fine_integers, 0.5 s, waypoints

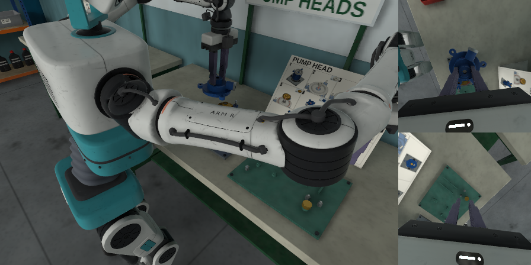R 456 -513 218, 0 0 -100, -77 -64 0, 26. L 457 -26 232, 0 0 -100, 100 6 0, 38. Base. Camera -101 -614 625, 49 61 -63, 78 -62 1
45561,-51269,21766,-28436,13322,-22,2643,45711,-2571,23250,-21553,-22832,-26,3789,0,0,0

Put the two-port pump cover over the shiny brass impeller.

45498,-51269,21742,-28428,13319,-23,2643,43812,-9341,23416,-20918,-23528,-35,2789,-14,0,-4
